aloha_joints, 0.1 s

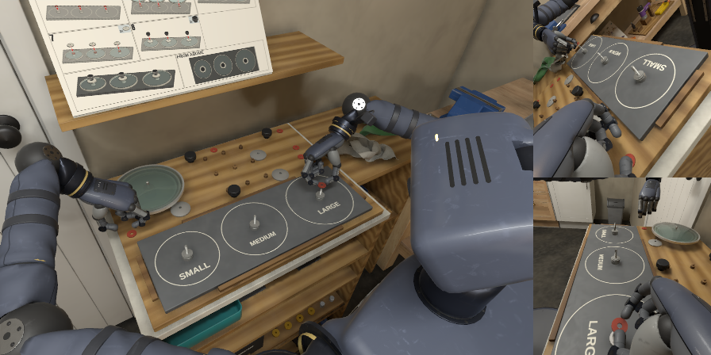R joints 78 59 -73 100 128 -76 -20, 436 -174 74, -48 21 -85, 37 93 1, 7, tips 18 31 107, 18 62 108, 7 45 63, -10 43 56, -22 42 51. L joints 83 46 -69 65 117 -102 -86, 558 286 64, -1 0 -100, 36 93 -1, 15, tips 18 -26 107, 17 -68 108, 7 -43 74, -10 -41 66, -21 -39 59. Torso joints 523. Base. Camera 11 306 671, 59 -43 -68, -54 -84 5
[1.446, 0.797, -1.212, 1.126, 2.040, -1.780, -1.502, 0.16, 0.018, -0.026, 0.107, 0.017, -0.068, 0.108, 0.007, -0.043, 0.074, -0.010, -0.041, 0.066, -0.021, -0.039, 0.059, 1.368, 1.029, -1.278, 1.746, 2.237, -1.322, -0.356, 0.08, 0.018, 0.031, 0.107, 0.018, 0.062, 0.108, 0.007, 0.045, 0.063, -0.010, 0.043, 0.056, -0.022, 0.042, 0.051, 0.523, 0.000, 0.000, 0.000]

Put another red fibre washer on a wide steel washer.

[1.468, 0.664, -1.233, 0.945, 1.984, -1.908, -1.743, 0.15, 0.018, -0.026, 0.107, 0.017, -0.068, 0.108, 0.007, -0.044, 0.073, -0.010, -0.041, 0.065, -0.021, -0.039, 0.060, 1.357, 1.020, -1.276, 1.721, 2.269, -1.340, -0.353, 0.00, 0.018, 0.037, 0.103, 0.019, 0.054, 0.104, 0.007, 0.045, 0.063, -0.011, 0.043, 0.055, -0.021, 0.041, 0.051, 0.523, 0.000, 0.000, 0.000]
